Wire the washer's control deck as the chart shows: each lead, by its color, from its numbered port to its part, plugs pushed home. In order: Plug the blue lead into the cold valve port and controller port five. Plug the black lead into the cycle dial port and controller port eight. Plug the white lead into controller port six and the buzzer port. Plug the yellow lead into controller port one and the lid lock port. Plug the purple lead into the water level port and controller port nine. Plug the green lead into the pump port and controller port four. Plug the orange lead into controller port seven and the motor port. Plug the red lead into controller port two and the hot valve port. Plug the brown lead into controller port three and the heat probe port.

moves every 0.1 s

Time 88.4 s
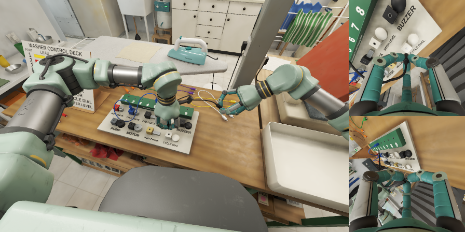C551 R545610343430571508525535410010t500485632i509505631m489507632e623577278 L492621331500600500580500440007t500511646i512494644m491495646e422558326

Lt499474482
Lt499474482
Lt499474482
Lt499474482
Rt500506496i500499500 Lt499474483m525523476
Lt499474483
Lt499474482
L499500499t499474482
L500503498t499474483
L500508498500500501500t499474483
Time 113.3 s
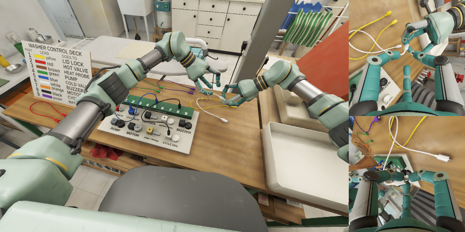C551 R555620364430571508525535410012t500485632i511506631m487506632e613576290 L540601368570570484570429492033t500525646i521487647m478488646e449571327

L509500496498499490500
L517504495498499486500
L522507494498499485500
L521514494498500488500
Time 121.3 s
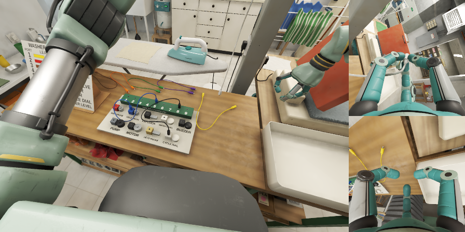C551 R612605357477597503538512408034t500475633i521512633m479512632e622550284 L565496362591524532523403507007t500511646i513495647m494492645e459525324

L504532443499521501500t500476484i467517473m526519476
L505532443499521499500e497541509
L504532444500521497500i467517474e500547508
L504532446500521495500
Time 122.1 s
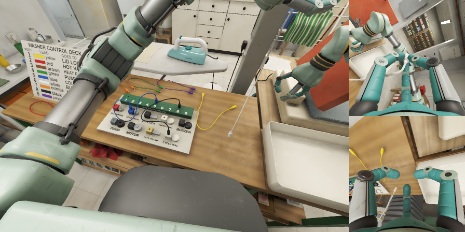C551 R612605357477597503538512408034t500475633i521512633m479512632e622550284 L569516328598518492518402498007t500511645i513495647m494492645e458550328

L499504491
hold
L498499498500501500500
hold
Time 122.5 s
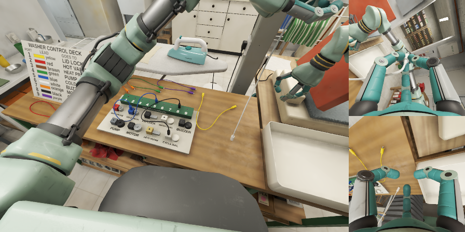C551 R612605357477597503538512408034t500475633i521512633m479512632e622550284 L569517326598518489517402498007t500511645i513495647m494492645e458552328

hold
hold
hold
hold
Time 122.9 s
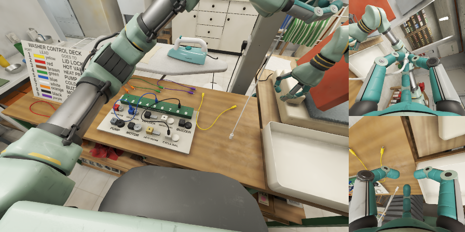C551 R612605357477597503538512408034t500475633i521512633m479512632e622550284 L569517326598518488518402498007t500511645i513495647m494492645e458552328

hold
hold
hold
hold
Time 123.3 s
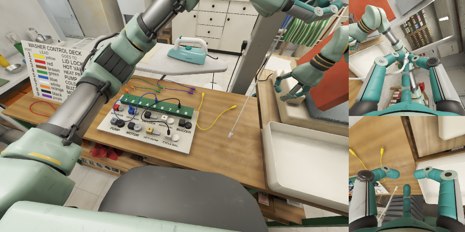C551 R612605357477597503538512408034t500475633i521512633m479512632e622550284 L569517326598518488518402498007t500511645i513495647m494492645e458552328

hold
hold
hold
hold
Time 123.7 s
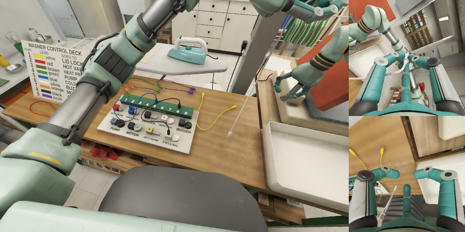C551 R612605357477597503538512408034t500475633i521512633m479512632e622550284 L569517326598518488518402498007t500511645i513495647m494492645e458552328

hold
hold
hold
hold
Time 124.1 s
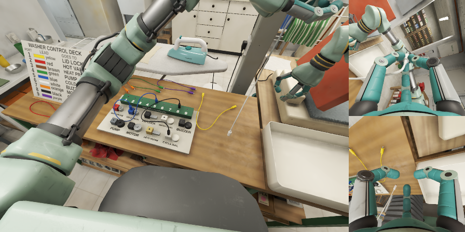C551 R612605357477597503538512408034t500475633i521512633m479512632e622550284 L569517326598518488518402498007t500511645i513495647m494492645e458552328

hold
hold
hold
hold
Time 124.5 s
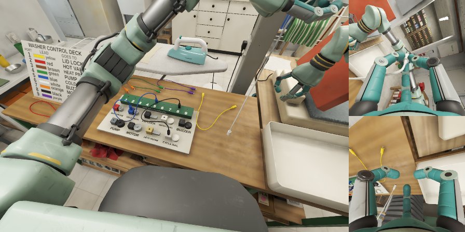C551 R612605357477597503538512408034t500475633i521512633m479512632e622550284 L569517326598518488518402498007t500511645i513495647m494492645e458552328

hold
hold
hold
hold
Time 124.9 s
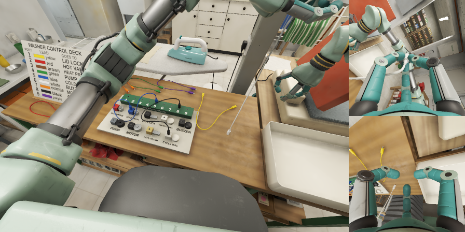C551 R612605357477597503538512408034t500475633i521512633m479512632e622550284 L569517326598518488518402498007t500511645i513495647m494492645e458552328

hold
hold
hold
hold
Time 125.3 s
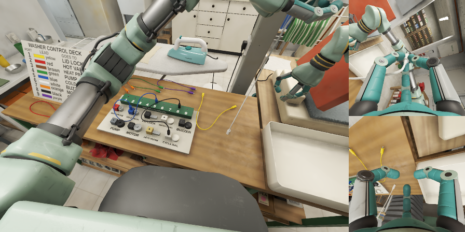C551 R612605357477597503538512408034t500475633i521512633m479512632e622550284 L569517326598518488518402498007t500511645i513495647m494492645e458552328

hold
hold
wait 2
Lt500477485i466516474
hold
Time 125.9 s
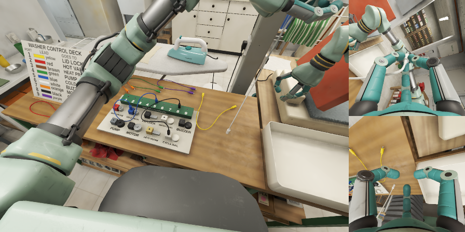C551 R612605357477597503538512408034t500475633i521512633m479512632e622550284 L569517326598518488518402498007t500511645i513495647m494492645e458552328

hold
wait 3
L499505498500500501500
L499514498500500502500
L499528499501500504500
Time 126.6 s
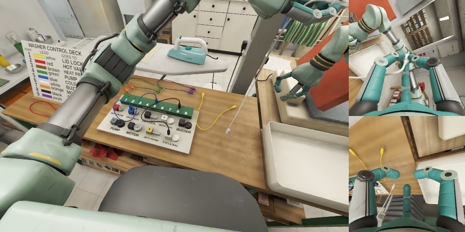C551 R612605357477597503538512408034t500475633i521512633m479512632e622550284 L569519326598519488518402498007t500511645i513495647m494492645e458553328

L499539499501500506500
L499547499501500508500
L498552499501500510500
L493554500501500510500
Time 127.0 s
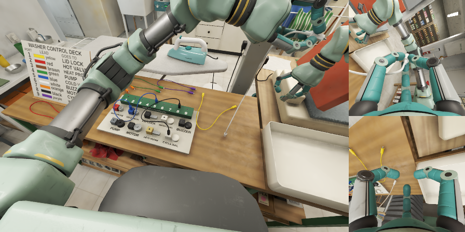C551 R612605357477597503538512408034t500475633i521512633m479512632e622550284 L569534326596527489526404497007t500511645i513495647m494492645e455558329

L487554503501500510500
L476553506501500510500
L465551511502500511500
L455549514502500512500
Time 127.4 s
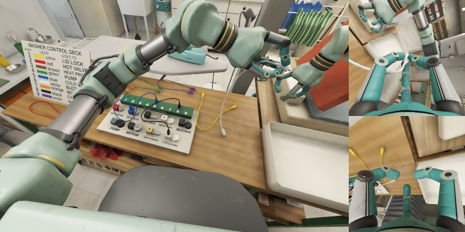C551 R612605357477597503538512408034t500475633i521512633m479512632e622550284 L563553328592538489538407496007t500511645i513495647m494492645e448565329

L450549516502500512500
L448549517501500512500
R497499498 L449549516501500512500
R492500495500500499500 L449549517501500512500
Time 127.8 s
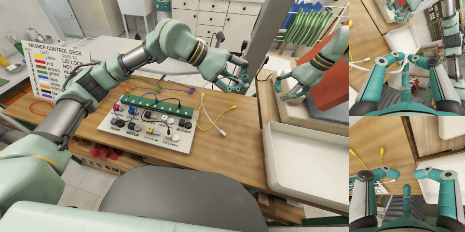C551 R612605357477597503538512408034t500475633i521512633m479512632e622550284 L547570334586550490550413494007t500511645i513495647m494492645e433569327

R484503490500501498500 L449548517501500512500
R468506482499503496500 L448549517502500512500
R452510473499504495500 L449548516502501512500
R438514466498505493500 L450547516502501511500
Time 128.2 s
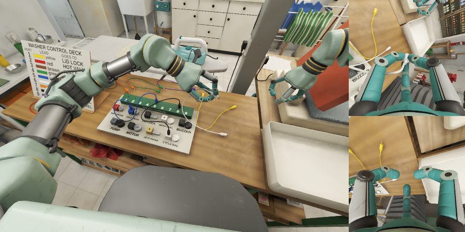C551 R603607353481598503536510407034t500475633i521512633m479512632e625552281 L529588340578562491561421493007t500511645i513495647m494492645e419572324

R430516462498506492500 L453544515501500511500
R427517461498506492500 L462536512501500509500
R425517460498506492500 L472525509501500507500
R427518460498506492500 L484513505
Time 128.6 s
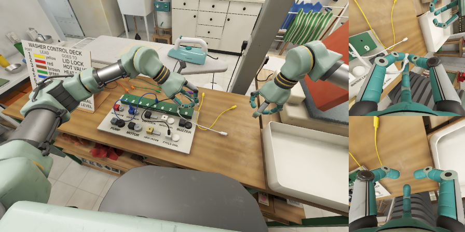C551 R580613340490600502531505405034t500475633i521512633m479512632e626556280 L516601345571570492569428492007t500511645i513495647m494492645e411573321

R430519461498506492500
R440521467499506494500 L498501499
R453523473499504495500
R471521483499503497500
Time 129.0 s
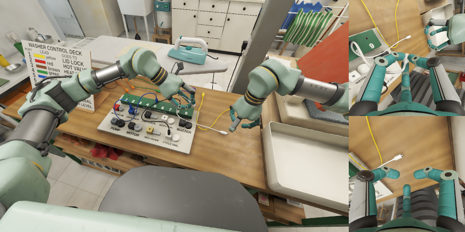C551 R560620329499600501524501403034t500475633i521512633m479512632e619560288 L514603346570571492570429491007t500511645i513495647m494492645e411573320

R485516491
R495509497
hold
hold
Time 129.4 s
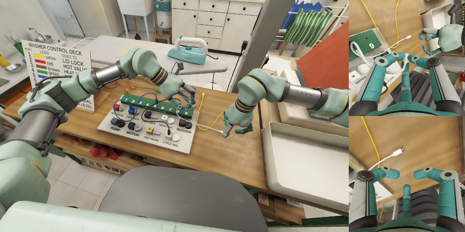C551 R556625327500600500523500403034t500475633i521512633m479512632e616563290 L514603346570571492570429491007t500511645i513495647m494492645e411573320

hold
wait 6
R501499499
hold
hold
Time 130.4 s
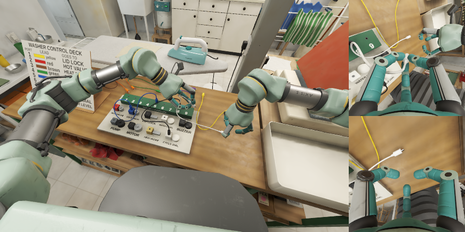C551 R556625327500600500523500403034t500475633i521512633m479512632e616563290 L514603346570571492570429491007t500511645i513495647m494492645e411573320

hold
R501504503500501500500
R503510507500502500500
R507522515500504500500
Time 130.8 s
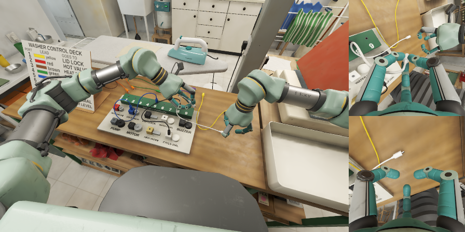C551 R557627328500600500522500402034t500475633i521512633m479512632e616564290 L514603346570571492570429491007t500511645i513495647m494492645e411573320

R510530520500505500500t500502500i499499500m501499500
R511536521500505500500t500501499i497498499m502499499
R509535518501504500500t500502500i499500500m501499500
R506532511t500501499i498499499m502499499
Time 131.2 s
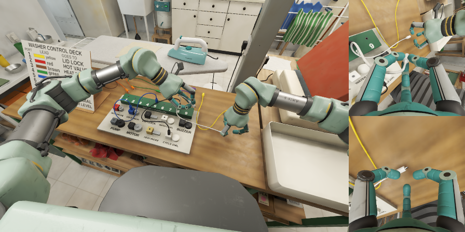C551 R560639335500600500517500401030t500476632i520511632m480512632e614570290 L514603346570571492570429491007t500511645i513495647m494492645e411573320

R503527505501501500500t500502501i498499501m502499501
R501522501t500504501i496498501m503498501
R500516499m503498501
R500510499t500504500i495497500m504498500
